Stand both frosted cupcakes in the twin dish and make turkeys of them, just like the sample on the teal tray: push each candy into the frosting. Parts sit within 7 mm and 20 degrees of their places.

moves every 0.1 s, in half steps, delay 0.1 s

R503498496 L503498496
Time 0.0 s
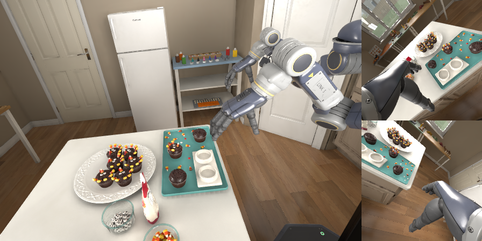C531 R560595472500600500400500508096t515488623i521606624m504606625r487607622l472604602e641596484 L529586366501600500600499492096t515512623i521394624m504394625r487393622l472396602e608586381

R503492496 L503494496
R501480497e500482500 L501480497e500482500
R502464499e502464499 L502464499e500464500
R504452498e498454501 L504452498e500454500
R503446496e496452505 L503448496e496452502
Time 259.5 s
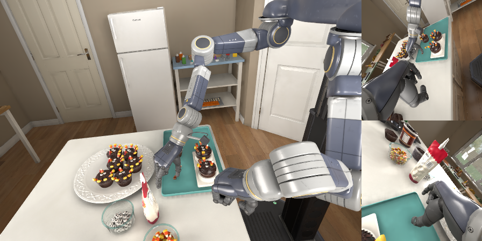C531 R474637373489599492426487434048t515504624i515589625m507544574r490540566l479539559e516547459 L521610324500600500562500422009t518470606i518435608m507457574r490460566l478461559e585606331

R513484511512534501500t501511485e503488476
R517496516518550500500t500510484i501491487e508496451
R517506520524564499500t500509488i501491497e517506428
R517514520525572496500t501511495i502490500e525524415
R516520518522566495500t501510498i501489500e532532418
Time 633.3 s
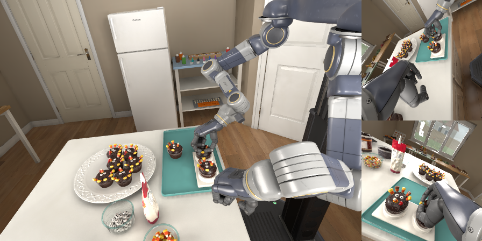C531 R506629395479593470403476494001t518534606i518557608m506543569r490541561l478540555e532582490 L521610324500600500562500422009t518470606i518435608m507457574r490460566l478461559e585606330

Re557564511
Re564564505
Re567562499
Re569560493
Re572554487
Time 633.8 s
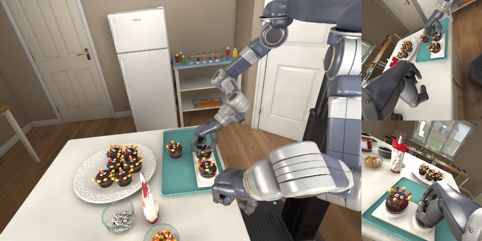C531 R506629396479593470403476494001t518534606i518557608m506543569r490541561l478540555e549598491 L521610324500600500562500422009t518470606i518435608m507457574r490460566l478461559e585606330

Re574548482
Re574544477
Re574540473
Re574534468
Re570528466
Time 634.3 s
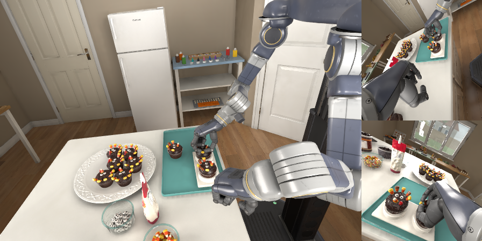C531 R506629395479593470403476494001t518534606i518557608m506543569r490541561l478540555e569610484 L521610324500600500562500422009t518470606i518435608m507457574r490460566l478461559e585606330

Re565522464
Rt499502499e553516468
Rt500501500i500499500
Rt500499500i500501500
Rt501498500i500502500
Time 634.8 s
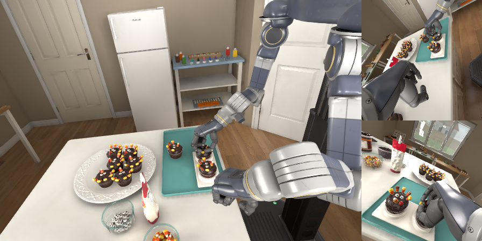C531 R506629395479593470403476494001t517534606i518557608m506543569r490541561l478540555e580613478 L521610324500600500562500422009t518470606i518435608m507457574r490460566l478461559e585606330

Rt501496500i500504499
Rt500495500i499505500
Rt500498500i499506500m500500502r500500502l500500501
Ri499504500m500500504l501499503
Rm500500504
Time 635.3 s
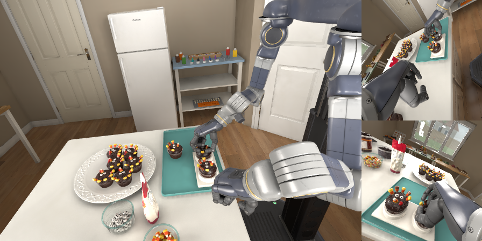C531 R506629395479593470403476494009t518529606i518563608m506543570r490541562l478540556e580613478 L521610324500600500562500422009t518470606i518435608m507457574r490460566l478461559e585606330

Rm500500503r500500502l501499503
Rm500500502
R504500503r499500502l500500501
R506498503
R505488502r500499501
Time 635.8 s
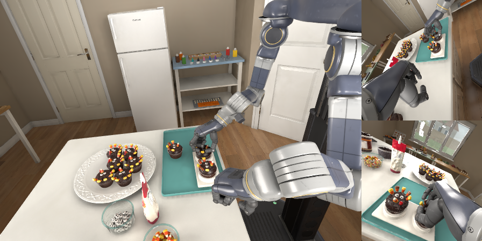C531 R507629395479593470403476494009t518530606i517565608m506543574r490541565l479539559e581614478 L521610324500600500562500422009t518470606i518435608m507457574r490460566l478461559e585606330

R504476503r500499501
R502466512502496499500
R502458526504490498500r500500501
R503460548507484496500
R504468568509476495500
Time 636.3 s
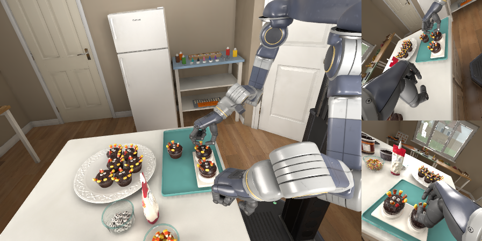C531 R507621401482594471403478487009t518530606i517565608m506543574r490540566l479539559e580613480 L521610324500600500562500422009t518470606i518435608m507457574r490460566l478461559e585606330

R505474579509472495500
R504478581511470494500
R505482583512468496500
R504484586512468498500
R504486586512470498500
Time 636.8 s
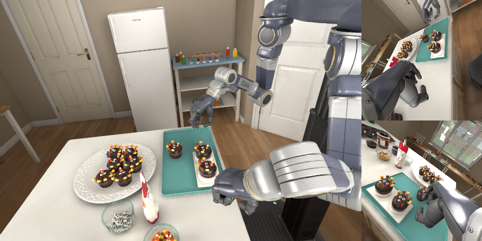C531 R508615423493597477410484459009t518530606i517565608m506543574r490540566l479539559e589614480 L521610324500600500562500422009t518470606i518435608m507457574r490460566l478461559e585606330

R506488585512470498500
R506488585512470498500
R506488585512470498500
R506488585512472498500e478476570
R507488582512472498500e481472571
